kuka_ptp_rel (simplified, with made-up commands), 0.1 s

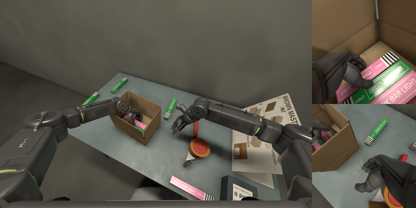R joints 54 48 -76 110 71 -65 83, 416 -93 149, -50 53 -68, 75 -12 -65, 43, tips 13 12 105, 18 67 105, 3 67 105, -10 67 102, -23 70 91. L joints 62 33 -94 70 88 -42 1, 530 120 47, -35 -5 -93, -76 60 25, 44, tips 13 -11 105, 18 -68 105, 3 -68 105, -10 -68 102, -23 -72 92. Torso joints 799. Base. Head 0 50. Camera 132 0 704, 64 0 -77, 0 -100 0

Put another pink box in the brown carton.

R: PTP_REL {A1 -0.10, A2 1.37, A3 0.09, A4 -0.35, A5 -1.24, A6 0.72, A7 -0.93}
R: GRIP(55.8)
L: PTP_REL {A1 1.30, A2 1.01, A3 -0.09, A4 2.13, A5 -0.30, A6 -0.95, A7 1.49}
L: GRIP(55.4)
